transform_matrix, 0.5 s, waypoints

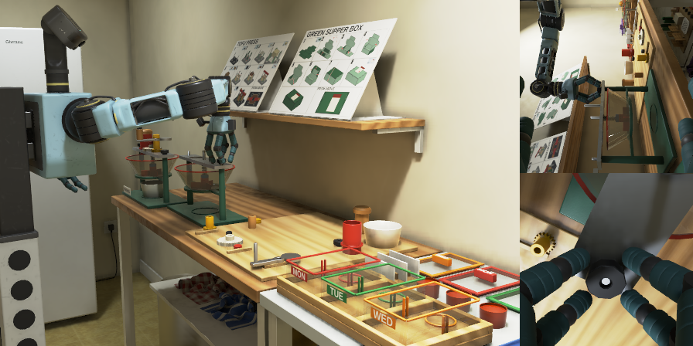R 482 -183 209, 0 0 -100, 93 37 0, 22, tips 18 -19 131, 19 19 131, -19 19 131, -19 -19 131. L 164 236 155, 21 -98 3, 3 -3 -100, 112, tips 19 66 131, 19 -66 131, -19 -66 131, -19 66 131. Base. Camera -420 -1678 448, 57 81 -16, 82 -57 -1
right matrix: -0.367 0.930 0.004 0.482 0.930 0.367 -0.004 -0.183 -0.005 0.002 -1.000 0.209; gripper: 0.022; thumb: 0.018 -0.019 0.131; index: 0.019 0.019 0.131; middle: -0.019 0.019 0.131; ring: -0.019 -0.019 0.131
left matrix: -0.977 0.031 0.212 0.164 -0.212 -0.027 -0.977 0.236 -0.025 -0.999 0.033 0.155; gripper: 0.112; thumb: 0.019 0.066 0.131; index: 0.019 -0.066 0.131; middle: -0.019 -0.066 0.131; ring: -0.019 0.066 0.131
base: 0.000 0.000 0.000

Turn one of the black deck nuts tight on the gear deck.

right matrix: -0.630 0.777 0.004 0.482 0.777 0.630 -0.003 -0.183 -0.005 0.001 -1.000 0.209; gripper: 0.002; thumb: 0.018 -0.008 0.129; index: 0.019 0.006 0.129; middle: -0.019 0.005 0.128; ring: -0.019 -0.005 0.129
left matrix: -0.977 0.031 0.212 0.164 -0.212 -0.025 -0.977 0.236 -0.025 -0.999 0.032 0.155
